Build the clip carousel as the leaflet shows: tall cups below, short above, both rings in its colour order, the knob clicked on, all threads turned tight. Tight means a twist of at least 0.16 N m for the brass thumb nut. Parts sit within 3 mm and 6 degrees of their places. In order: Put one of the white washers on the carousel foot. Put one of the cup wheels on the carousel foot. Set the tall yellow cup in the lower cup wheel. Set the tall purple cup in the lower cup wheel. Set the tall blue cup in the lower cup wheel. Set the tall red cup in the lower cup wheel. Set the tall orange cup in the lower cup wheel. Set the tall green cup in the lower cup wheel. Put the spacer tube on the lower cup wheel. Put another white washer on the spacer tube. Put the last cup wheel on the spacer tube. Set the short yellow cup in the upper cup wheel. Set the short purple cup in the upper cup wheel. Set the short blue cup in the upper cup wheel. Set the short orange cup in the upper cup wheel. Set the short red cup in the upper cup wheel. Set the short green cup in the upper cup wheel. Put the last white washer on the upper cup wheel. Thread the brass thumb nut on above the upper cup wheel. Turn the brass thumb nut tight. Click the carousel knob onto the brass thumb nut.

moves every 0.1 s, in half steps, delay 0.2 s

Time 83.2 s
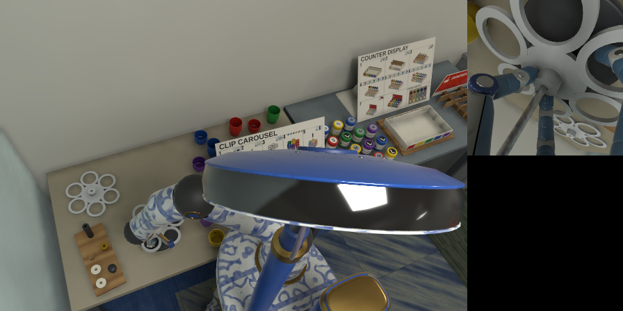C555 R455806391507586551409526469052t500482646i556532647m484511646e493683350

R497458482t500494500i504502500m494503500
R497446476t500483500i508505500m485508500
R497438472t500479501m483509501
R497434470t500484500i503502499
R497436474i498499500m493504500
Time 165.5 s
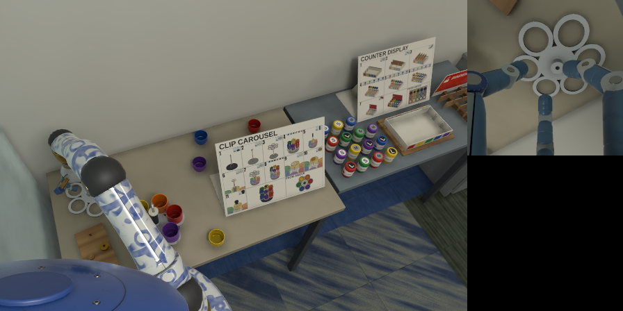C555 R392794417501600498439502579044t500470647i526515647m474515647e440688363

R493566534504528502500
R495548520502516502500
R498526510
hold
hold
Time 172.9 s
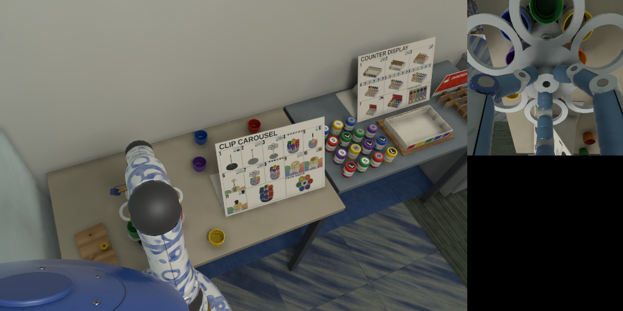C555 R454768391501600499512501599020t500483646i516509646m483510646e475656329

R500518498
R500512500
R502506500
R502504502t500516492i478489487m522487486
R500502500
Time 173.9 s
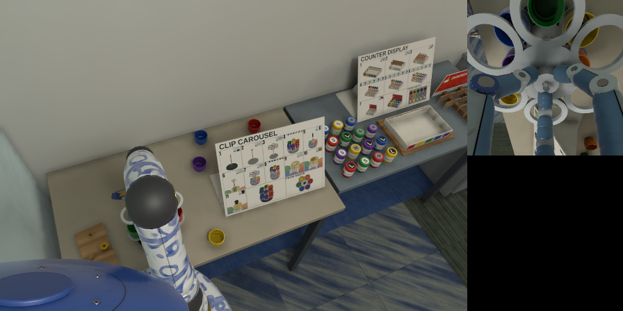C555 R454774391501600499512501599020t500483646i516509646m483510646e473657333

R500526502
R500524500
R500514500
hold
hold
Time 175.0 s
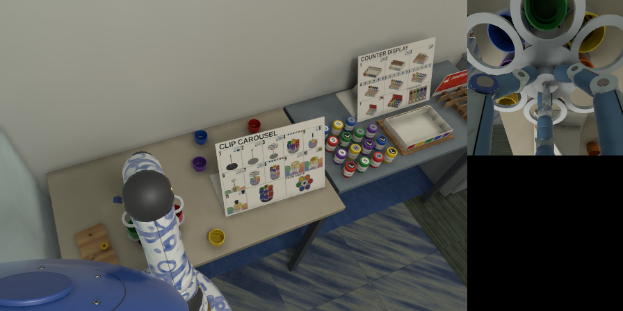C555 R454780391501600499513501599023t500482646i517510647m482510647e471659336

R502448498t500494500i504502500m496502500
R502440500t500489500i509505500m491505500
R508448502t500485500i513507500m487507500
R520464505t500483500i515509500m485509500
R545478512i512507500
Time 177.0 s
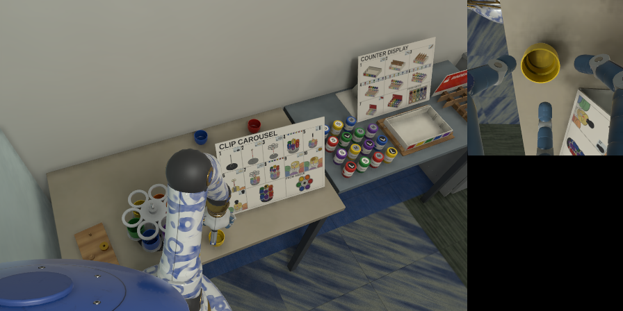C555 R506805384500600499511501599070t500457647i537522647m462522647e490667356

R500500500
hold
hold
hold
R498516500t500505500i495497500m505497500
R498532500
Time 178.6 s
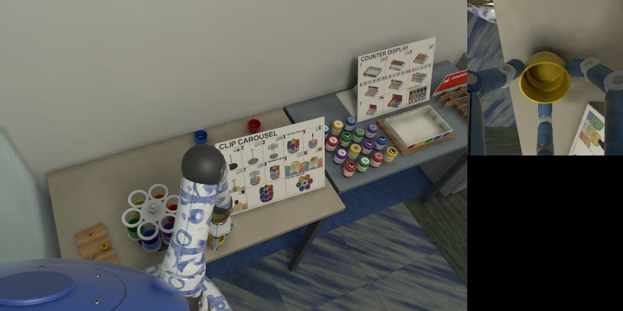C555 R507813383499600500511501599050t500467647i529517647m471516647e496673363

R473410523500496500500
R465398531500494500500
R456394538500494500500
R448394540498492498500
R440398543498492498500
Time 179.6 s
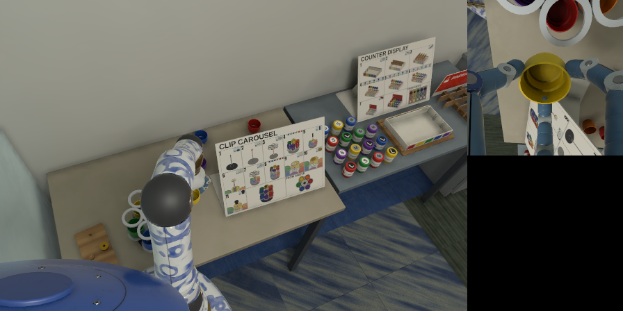C555 R482767400500600500500500600050t500467647i528516646m472516646e480657333

R376494513500488500500
R378514501500488502500
R394532490500488502500
R411540486500490502500
R439540485
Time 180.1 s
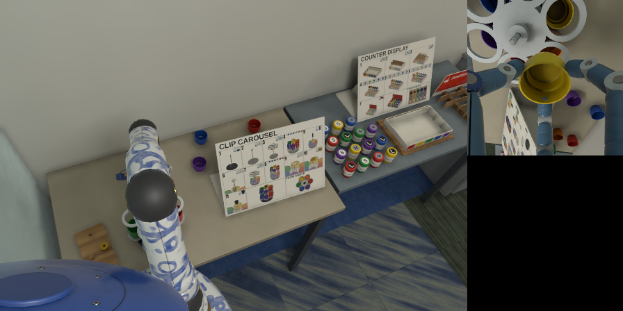C555 R452763404500600499489501599050t500467647i528516646m472516646e473659336

R463532488
R484518495500498502500
hold
hold
R502500500
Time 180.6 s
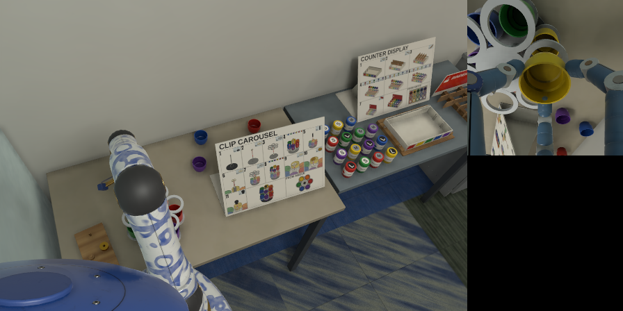C555 R441771401500600499485501599050t500467647i528516646m472516646e467661340

R500502500
R502510502
R502518504498500500500
R502518504
R500514502
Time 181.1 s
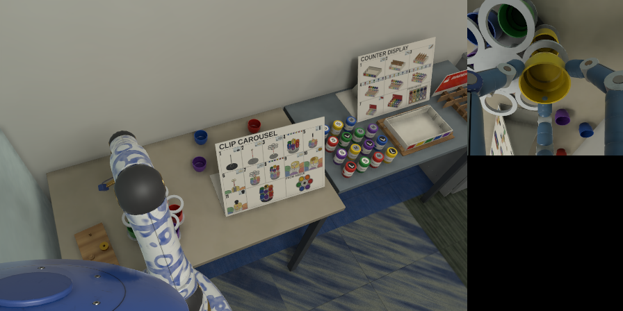C555 R441772401500600499485501599050t500467647i528516646m472516646e467661341

R500512500t500509497i490493497
R500514500
R500516500
R500516498
R500514498
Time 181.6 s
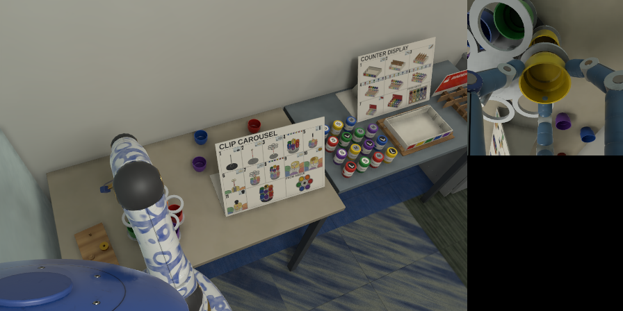C555 R441777402500600498485502599050t500467646i529516646m472516646e465663344

R500510500
hold
hold
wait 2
Rt500507498i492495498m508495498
R500500500500502500500t500502499i497498499m503498499
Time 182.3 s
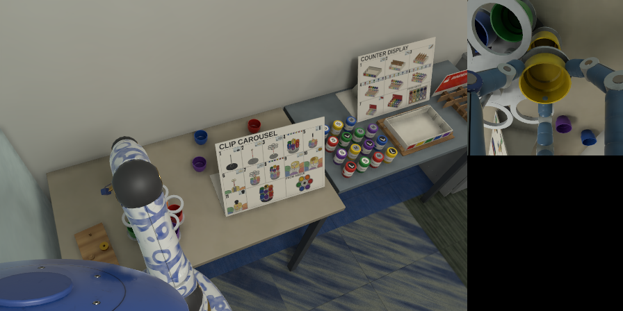C555 R441779402500600498485502599050t500467646i529516646m472516646e464664345

Rt500499500i501500500m499500500
R500498500500502500500t500499500i501501500m499501500
R502484500t500498500i501501500m499501500
R504470502t500498500i502501500m498501500
R515466515t500495500i505503500m495503500
R529468535t500493500i507504500m493504500
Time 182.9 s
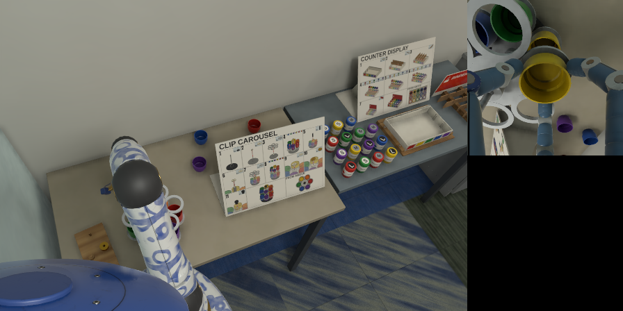C555 R441778402500600498487502599054t500465646i530517647m470517647e465663345

R550472558i505503500
R569480575
R580496591i501501500e506526554
R580514597
R578536597
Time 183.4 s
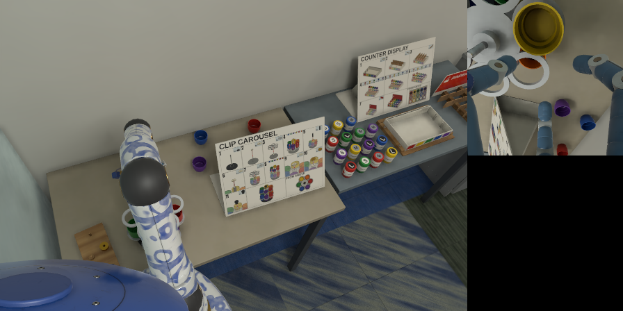C555 R451770413499600498487502599069t500457646i537521647m463521647e468664348

R576552593
R570568587504498500500
R564578583
R559586582
R555588578
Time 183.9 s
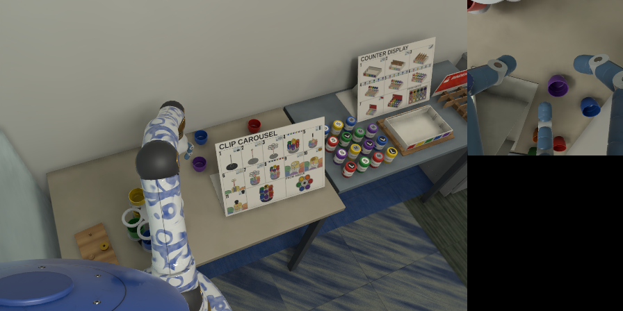C555 R471780438499600498486502599070t500457646i537521647m463521647e472677368

R551584568
R544574558504500500500
R532558545
R521544529
R511524514
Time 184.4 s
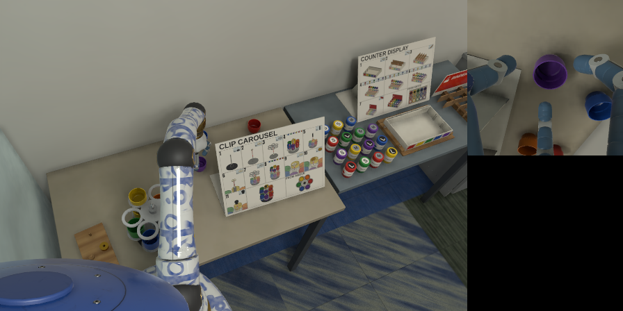C555 R485802456499600498486502599070t500457646i537521647m463521647e479700386

hold
hold
hold
hold
R498516502500498500500t500503500i497499500m502499500
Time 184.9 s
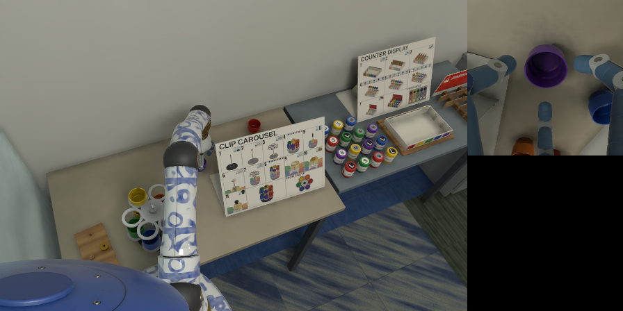C555 R488808460499600499486501599070t500457646i537521647m463521647e481706389

R498532502t500505500i496497500m504497500
R498536500500498500500t500505500i496497500
R500528500502498500500t500505500i495497500m504497500
R500516500t500505500i495498500m505498500
Rt500505500i495498500m505498500
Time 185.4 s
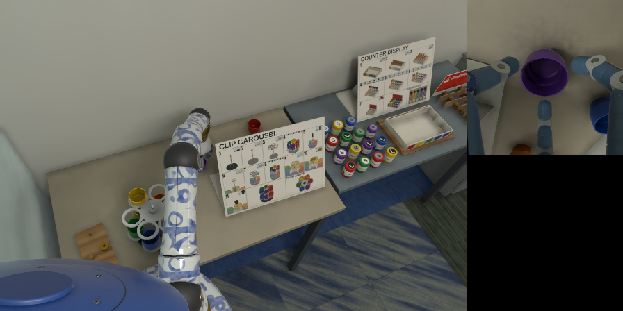C555 R488813461499600499485501599062t500461646i534519647m466519647e481710391

R500502500500502500500t500505500i495497500m505498500
R500498498t500505500i495497500m504497500
R498488496t500502499i496497498m504497498
R495476488t500505498i492495497m508495497
R491462470t500509497i488493496m512493496
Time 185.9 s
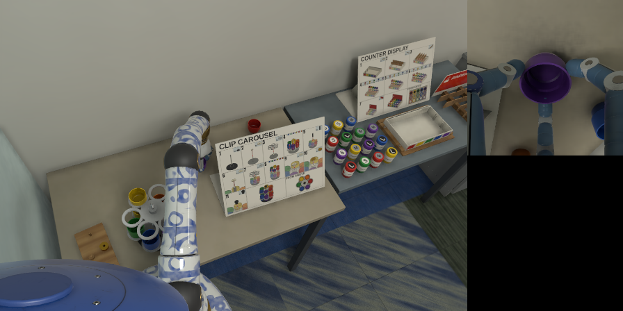C555 R488815461499600500485500599051t500467647i529517647m470517647e481710391

R486452453i489494496
R479440433500498500500
R477430419498496500500
R478422411498494500500
R482418409
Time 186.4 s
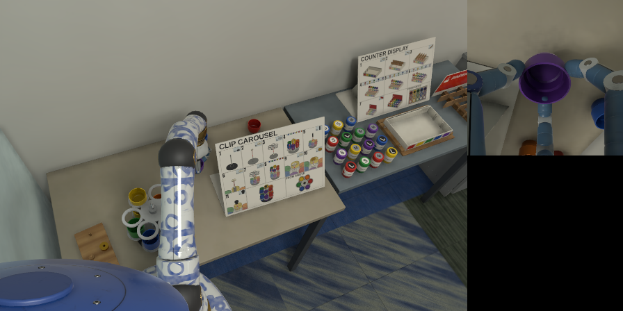C555 R485805451499600501484499599049t500467646i528516646m471516646e479696384

R486416409498496500500
R488414410496494498500
R492416408496494498500
R492420408496494500500
R490430402498492500500
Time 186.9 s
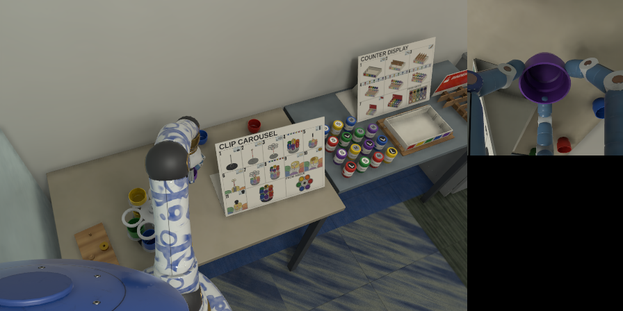C555 R480783428500600501480499598049t500467646i528516646m471516646e477671362

R484444397498492500500
R471466389496492500500
R463486387496494500500
R462504400496494500500
R464514415
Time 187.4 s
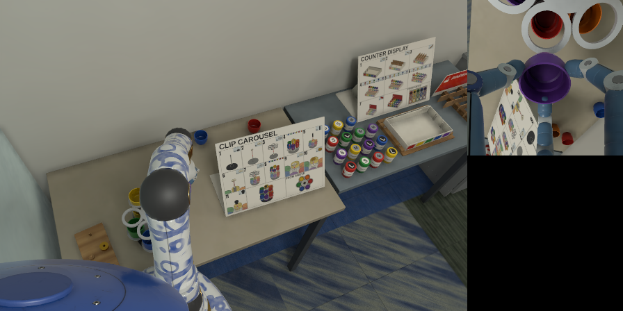C555 R476767401500600501473499596049t500467646i528516646m471516646e480657334

R471518439498498500500
R478518461498498500500
R489512480
hold
hold
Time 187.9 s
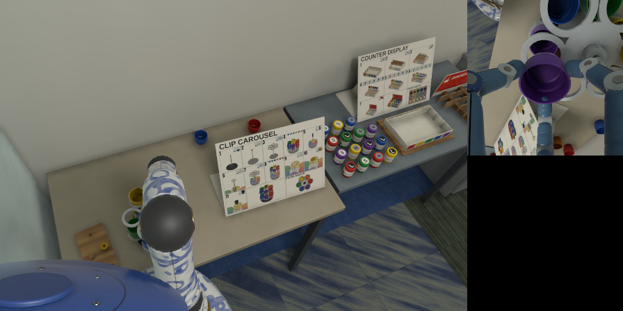C555 R468771382500600500470500595049t500467646i528516646m471516646e482655321

hold
R500508502498500500500
R500514502
R500516502
R500512500
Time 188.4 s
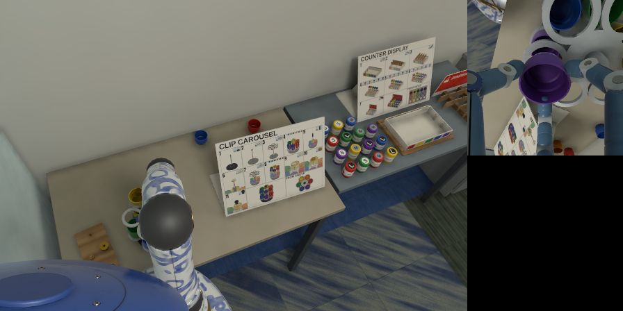C555 R468772381500600499470501595049t500467646i528516646m471516646e481655322

R500512500
R500514500
R500516500
R500516500
R500514500
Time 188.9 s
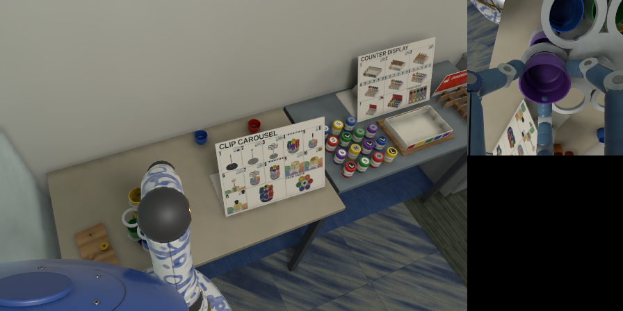C555 R468776381500600499470501595049t500467646i528516646m471516646e480655325

R500510500
hold
hold
hold
Rt500505499i495497499m505497499
R500500500500502500500t500501500i499500500m501500500
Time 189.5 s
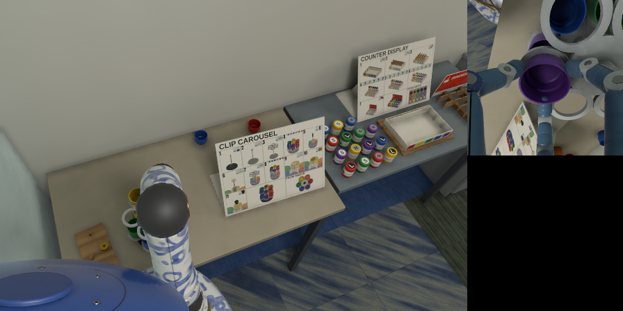C555 R468779381500600499470501595049t500467646i528516646m471516646e479656328

Rt500499500i501500500m499500500
R500498500500502500500t500498500i501501500m499501500
R500484500t500498500i502501500m498501500
R496468502t500497500i502501500m498501500
R484452507t500492500i507504500m493504500
R467444517t500493500
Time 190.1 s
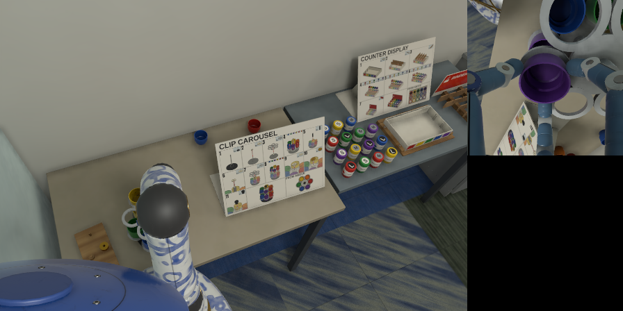C555 R468778381500600499471501596054t500465647i530517647m469518647e479656327

R446446538
R429454561
R421472579i501501500
R424490591
R426506599
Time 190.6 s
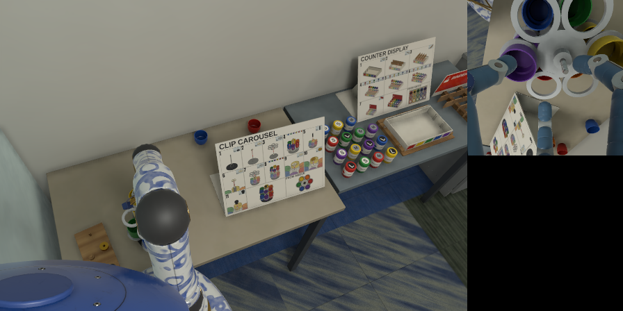C555 R457764389500600499471501596069t500457647i537521647m463521647e478656326

R428520601
R428532597
R430540591
R435546579504500502500
R444548560
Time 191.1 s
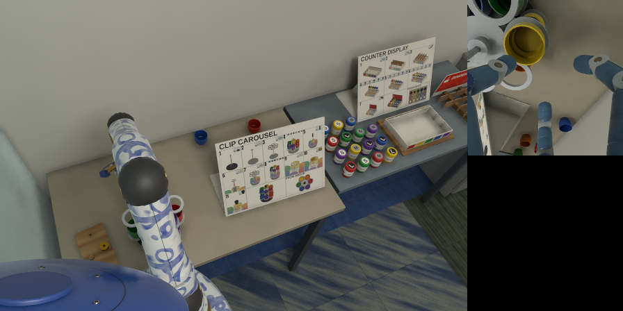C555 R438766413500600498471502596070t500457647i537521647m463521647e466665349

R464544538
R479540519
R492524506
R498510502
hold
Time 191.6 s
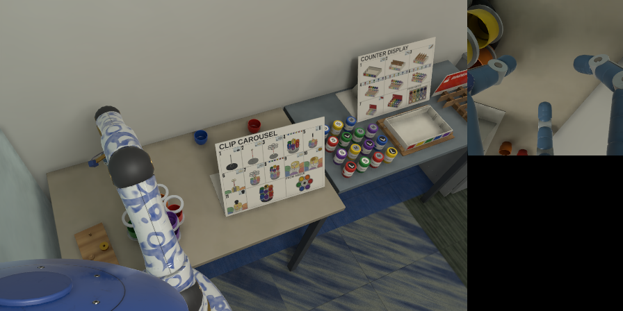C555 R425778427500600499471501596070t500457647i537521647m463521647e457677363

hold
hold
B501495500
B504486500
B507475500
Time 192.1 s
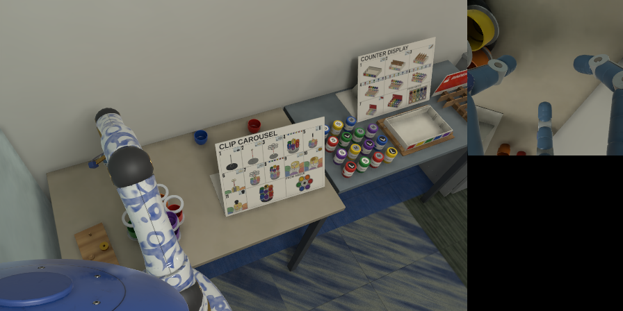C555 R425779427500600499471500596070t500457647i537521647m463521647e457678363

B510465500
B513456500
B515449500
B517443499
B518438499
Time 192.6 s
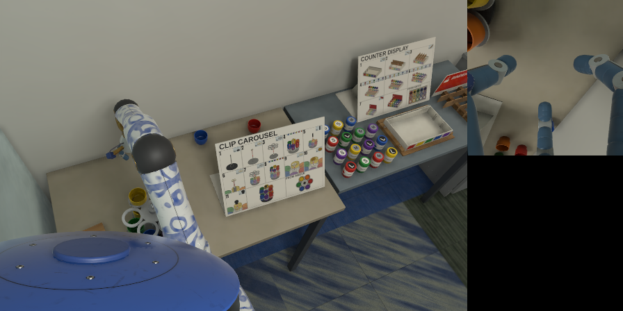C555 R439779439500600500471500596070t500457647i537521647m463521647e468678373

B519434500
B519433500
B519435500
B518437500
B517440500
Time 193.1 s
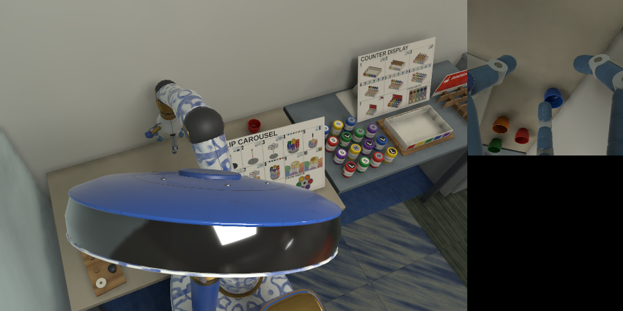C555 R466779461500600499471500596070t500457647i537521647m463521647e495678394

B516446500
B514453500
B511462499
B508472500
B505482500
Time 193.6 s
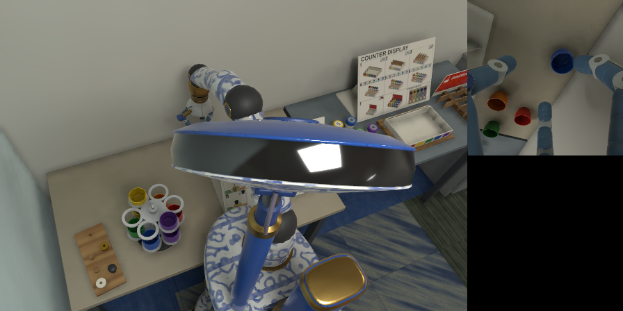C555 R490779479500600499471501596070t500457647i537521647m463521647e519678414

hold
hold
hold
hold
hold
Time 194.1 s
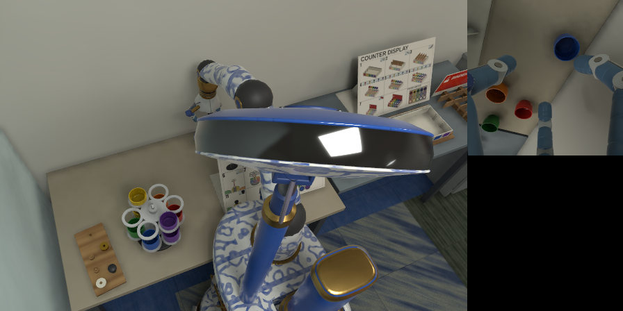C555 R495779483500600499471500596070t500457647i537521647m463521647e526678419

R494488508500498500500
R489480517500494500500
R483490529500490500500
R480508535500486500500
R479534533500482500500
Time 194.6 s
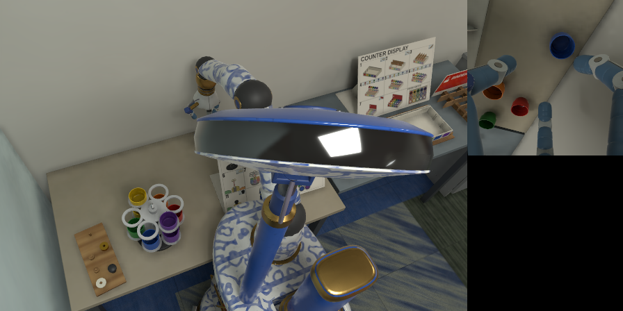C555 R493777486500600499469500595070t500457647i537521647m463521647e526678419

R483556525500478500500
R489580519500476500500
R495594512500478500500
R498592510502484502500
R500580506502490502500
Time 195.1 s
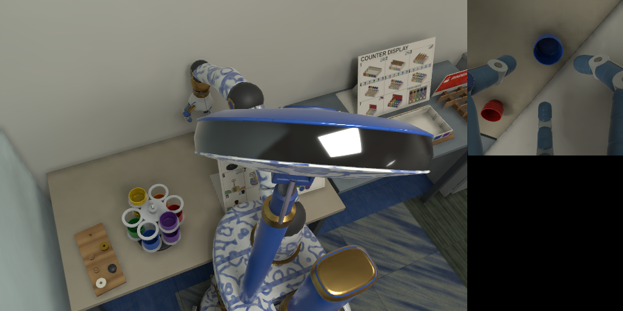C555 R489790493500600498452502588070t500457647i537521647m463521647e522689428

R500560502
R500542502
R500522500
hold
hold
